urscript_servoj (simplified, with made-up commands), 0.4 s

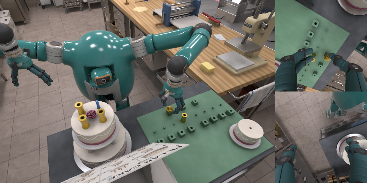R joints 107 96 -57 127 131 -107 -26, 261 -278 297, 0 0 -100, 0 100 0, 126, tips 0 -75 146, 12 74 147, -12 74 147. L joints 112 95 -93 116 -69 88 -94, 372 343 186, 0 0 -100, -72 -70 -1, 41, tips 0 30 145, 12 -29 146, -12 -28 146. Torso joints 487. Base. Camera 854 168 786, -71 4 -71, 8 100 -2
right: servoj([1.8736, 1.6699, -0.9873, 2.2156, 2.2780, -1.8652, -0.4506])
right: rq_move(0)
right: set_thumb([0.000, -0.075, 0.146])
right: set_index([0.012, 0.074, 0.147])
right: set_middle([-0.012, 0.074, 0.147])
left: servoj([1.9561, 1.6530, -1.6245, 2.0169, -1.2069, 1.5386, -1.6456])
left: rq_move(171)
left: set_thumb([0.000, 0.030, 0.145])
left: set_index([0.012, -0.029, 0.146])
left: set_middle([-0.012, -0.028, 0.146])
set_torso([0.487])
set_base([0.000, 0.000, 0.0000])

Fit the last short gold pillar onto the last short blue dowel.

right: servoj([1.8737, 1.6689, -0.9876, 2.2154, 2.2774, -1.8660, -0.4501])
left: servoj([1.8061, 1.8269, -1.6850, 2.0469, -1.3170, 1.4233, -1.6607])
left: set_index([0.012, -0.028, 0.146])
left: set_middle([-0.012, -0.029, 0.146])
